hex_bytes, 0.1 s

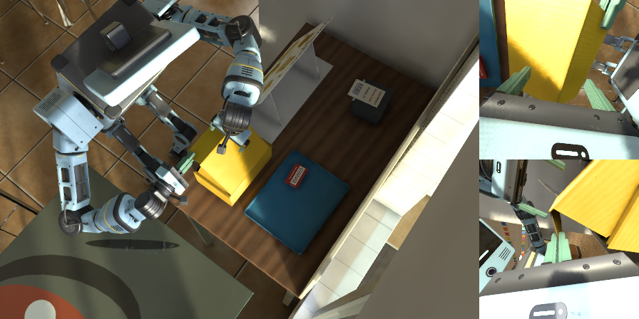R -231 1262 544, 61 -1 79, 31 92 -23, 2. L -112 1228 590, -21 97 15, -77 -26 58, 104. Base. Camera 2269, -5 92 39, 100 6 0

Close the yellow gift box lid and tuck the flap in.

800800800800800800FFF81580885E8207E97FA0D6800800800
